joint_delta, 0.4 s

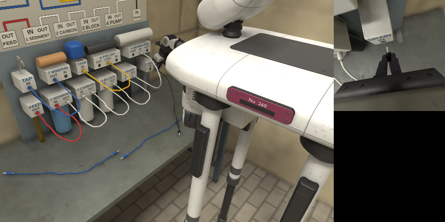R joints 70 96 -90 61 99 -67 -9, 847 -413 216, 45 0 -90, -1 -100 0, 12. Torso joints 615. Base. Camera -154 637 855, 54 -63 -55, -74 -67 3

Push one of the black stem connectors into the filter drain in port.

R476502485480507510502488 T499 B500500500
